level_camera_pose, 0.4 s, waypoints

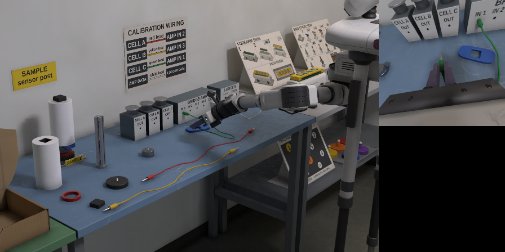R 24 843 2332, -70 57 44, 53 0 85, 12. Base. Camera 1759, 0 34 94, 100 0 0
R506711833430557544553500585012 B500500500

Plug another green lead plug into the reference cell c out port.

R490711854439557555566500575000
